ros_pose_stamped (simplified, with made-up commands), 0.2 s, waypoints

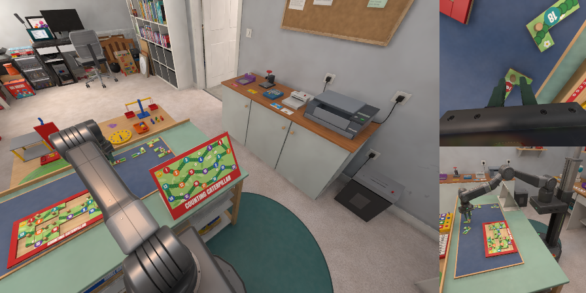R 806 55 814, 0 0 -100, 86 50 0, 25. Base. Head -38 44. Camera -107 -43 1544, 58 -45 -69, -61 -79 0
pose: {position: {x: 0.8058, y: 0.0548, z: 0.8143}, orientation: {x: -0.498, y: -0.867, z: 0.000, w: 0.002}}
gripper: {position: 0.0245}
base: {forward: 0.0000, left: 0.0000, turn_left: 0.000}
head: {pan: -0.657, tilt: 0.759}

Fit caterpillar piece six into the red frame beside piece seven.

pose: {position: {x: 0.8059, y: 0.0550, z: 0.8010}, orientation: {x: -0.498, y: -0.867, z: 0.000, w: 0.002}}
base: {forward: 0.0001, left: -0.0002, turn_left: 0.000}
head: {pan: -0.654, tilt: 0.760}
